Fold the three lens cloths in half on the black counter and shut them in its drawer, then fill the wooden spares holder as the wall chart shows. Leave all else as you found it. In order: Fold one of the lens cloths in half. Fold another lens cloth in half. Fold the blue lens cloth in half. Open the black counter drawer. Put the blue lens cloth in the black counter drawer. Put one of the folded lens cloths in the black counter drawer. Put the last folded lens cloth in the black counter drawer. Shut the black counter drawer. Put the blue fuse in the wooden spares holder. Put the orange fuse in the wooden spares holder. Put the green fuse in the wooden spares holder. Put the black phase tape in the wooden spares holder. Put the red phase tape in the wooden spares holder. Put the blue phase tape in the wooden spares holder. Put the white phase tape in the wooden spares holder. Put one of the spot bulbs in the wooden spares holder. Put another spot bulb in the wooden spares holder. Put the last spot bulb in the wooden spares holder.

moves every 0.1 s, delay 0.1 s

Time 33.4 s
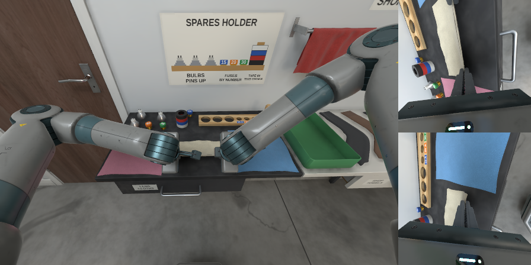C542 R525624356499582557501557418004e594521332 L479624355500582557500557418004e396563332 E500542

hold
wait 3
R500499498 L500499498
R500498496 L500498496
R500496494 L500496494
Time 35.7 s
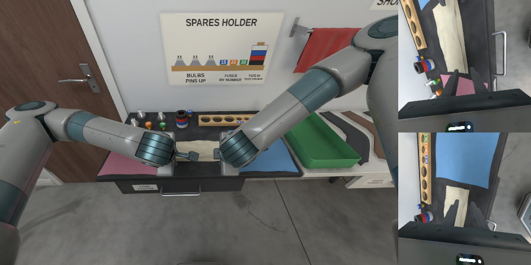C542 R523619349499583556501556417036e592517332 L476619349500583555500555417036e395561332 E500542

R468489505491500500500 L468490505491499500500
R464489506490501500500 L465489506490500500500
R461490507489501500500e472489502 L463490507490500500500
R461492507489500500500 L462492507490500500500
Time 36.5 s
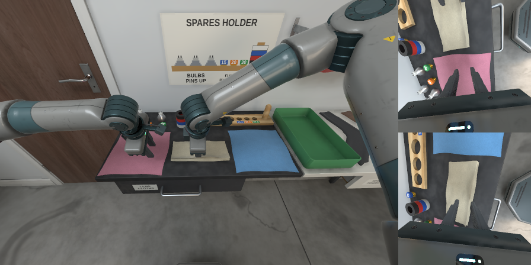C542 R499614354500594534500534406036e576511333 L453614354500594535500535406036e371552316 E500542

R462502508491500500500 L462500508491499500500
R462503508491500500500 L463502509491500500500
R463505509491500501500 L463505509491500500500
R463506509491500501500 L463507509491500500500
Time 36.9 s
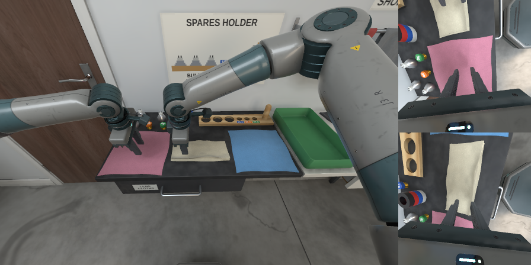C542 R486615358501597523500523403036e565515336 L440615357500597523501523403036e363551308 E500542

R463508510492500501500e466523506 L463508509492500500500
R463510510492500501500e463522504 L463510509492500500500
R463512509492499501500e462527504 L463511509492500501500
R464514510492499500500e462529502 L464513509491500501500
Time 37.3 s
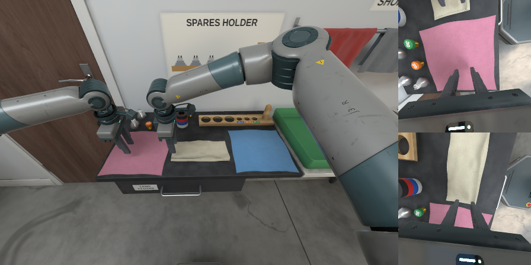C542 R473618361500599512500512401036e554523338 L427618361501599513501513401036e358552302 E500542

R466515509492500500500 L466514510492500501500
R470514508493500501500 L470514508493500500500
R476512506495500501500 L475512507494500500500
R483508504497500501500 L483508504
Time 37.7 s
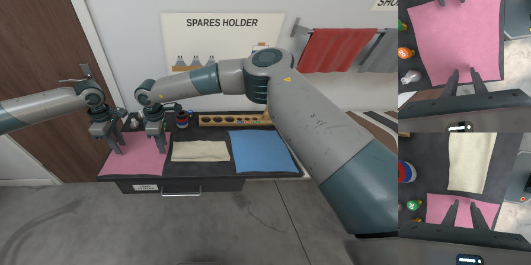C542 R462623364500600502500502400036e542532338 L415623364500600503501503400036e357554300 E500542

R489505503498500500500 L490505503498500501500
L495502501499500501500
R498501500
hold
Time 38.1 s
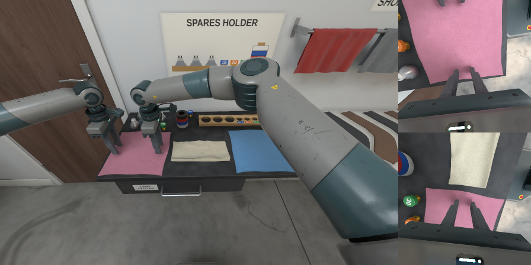C542 R458625366500600499500499400036e536537338 L411625365500600500500500400036e357555300 E500542

hold
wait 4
R502498499 L502498499
hold
hold
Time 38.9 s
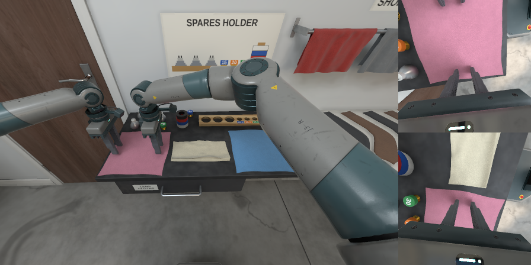C542 R458626366500600500500500400036e536537338 L412625365500600500501500400036e357555300 E500542

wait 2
R501500499 L501500499
R501501499 L501501499
R501503500 L501502500
R501503500 L500503500
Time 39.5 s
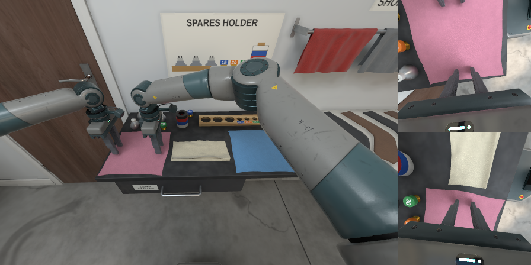C542 R458626366500600500500500400036e536537338 L412626365500600500501500400036e357555300 E500542

R501503499 L500504500
R501503499 L500504500
R501503499 L501503500
R501502499
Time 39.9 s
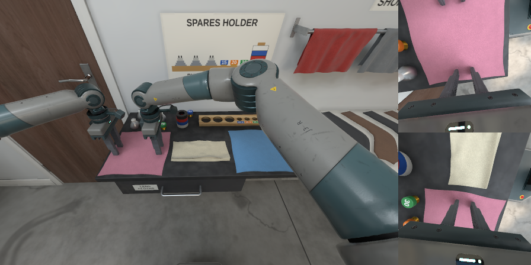C542 R458627366500600499500499400036e536538338 L411627366500600500501500400036e357555300 E500542

L501500499
R501500499
hold
L501499499
hold
R501499499500500501500
hold
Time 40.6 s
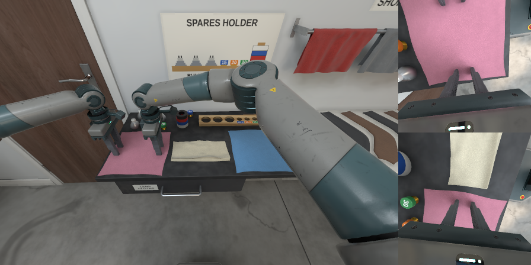C542 R458628366500600500500500400036e536538338 L412628366500600500501500400036e357556301 E500542

hold
hold
R501500499
R501501499 L501500499
R501502499 L501501499
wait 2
L501502499
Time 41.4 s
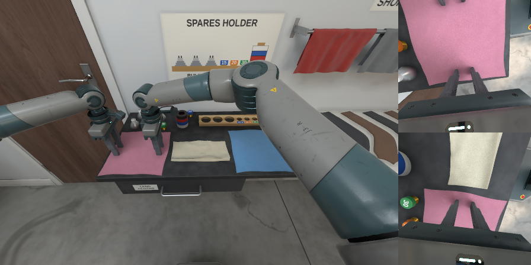C542 R458628366500600500500500400036e536539338 L411628366500600500501500400036e357556301 E500542

R501503499
hold
R501502499
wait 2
R501502499500500500495 L501501499500500499495
hold
R501502499500500500495 L500502499500500500495
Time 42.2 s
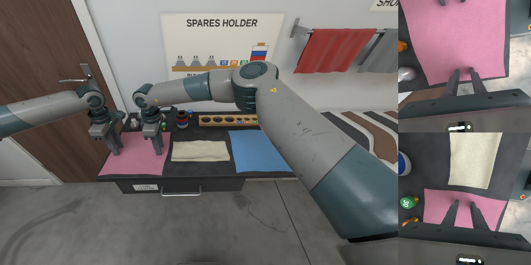C542 R458628366500600500500500400032e536539338 L411628366500600500501500400032e357556301 E500542

hold
R501502499500500500495 L501502499500500500495
hold
R501502499500500500495 L501501499500500500495
